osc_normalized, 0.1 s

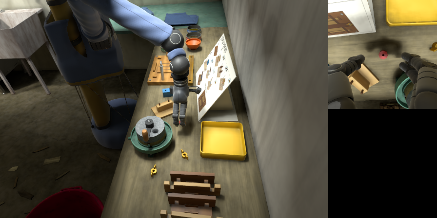R 426 -878 68, 1 0 -100, -42 -91 0, 97, tips 0 -60 177, 15 60 178, -15 60 178. Base. Camera 257 -1622 796, 8 74 -67, 98 -19 -9

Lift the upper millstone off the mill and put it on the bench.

[-0.005, 0.002, 0.118, -0.002, -0.002, -0.111, -0.76, 0.000, -0.016, 0.001, 0.000, 0.030, 0.003, 0.000, 0.030, 0.003, 0.000, 0.000, 0.000]
